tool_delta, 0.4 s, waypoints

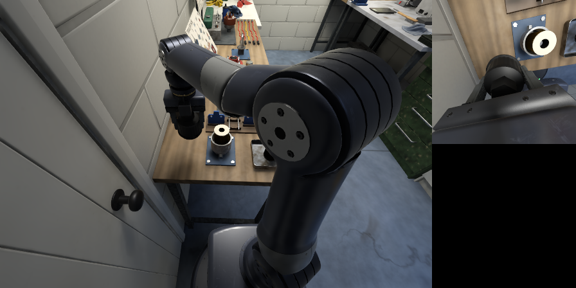R -87 406 404, -1 100 0, 100 1 7, 71. Base. Camera 597, 0 78 62, 100 0 0

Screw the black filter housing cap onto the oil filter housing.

R526607506500500500490 B500500500
